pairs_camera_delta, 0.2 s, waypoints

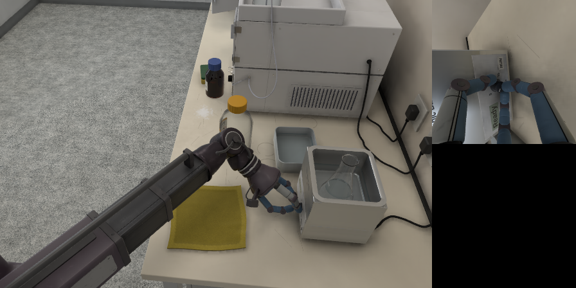R 201 168 904, 71 68 18, -33 9 94, 17, tips 0 -24 145, 3 3 138, -19 12 147. Camera 804, 0 -70 -71

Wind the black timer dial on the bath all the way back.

position x=-1 y=+0 z=+3 rotation rx=+28.9 ry=+7.4 rz=-3.6 grip=+4 thumb thumb_x=+0 thumb_y=-2 thumb_z=+0 index index_x=+2 index_y=+1 index_z=+1 middle middle_x=-2 middle_y=+1 middle_z=+0
